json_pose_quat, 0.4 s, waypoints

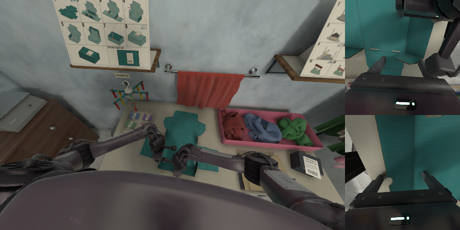R 271 3 14, 1 1 -100, 100 -1 1, 110. L 321 127 88, -2 0 -100, -100 1 2, 91. Base. Head 10 55. Camera 121 13 850, 56 10 -82, 17 -99 0
{"right": {"position": [0.271, 0.003, 0.014], "rotation": [0.001, 0.712, 0.702, 0.006], "gripper": 0.110}, "left": {"position": [0.321, 0.127, 0.088], "rotation": [0.008, 0.702, -0.712, -0.008], "gripper": 0.091}, "base": [0.000, 0.000, 0.000], "head": [0.173, 0.961]}

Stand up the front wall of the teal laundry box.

{"right": {"position": [0.268, 0.000, 0.005], "rotation": [-0.018, 0.709, 0.704, -0.014]}, "left": {"position": [0.379, 0.126, 0.083], "rotation": [0.004, 0.705, -0.709, -0.005], "gripper": 0.074}, "head": [0.172, 0.961]}
